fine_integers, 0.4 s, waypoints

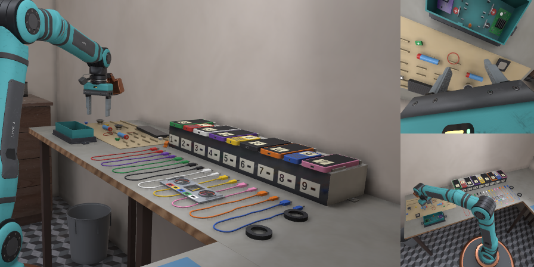R 374 606 90, 0 -1 -100, -83 56 0, 75. Camera 289 -1100 360, 29 94 -20, 96 -29 5
37379,60624,8950,14639,-27727,121,7549

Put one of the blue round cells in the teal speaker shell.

41318,67806,6687,6341,-30783,165,7549
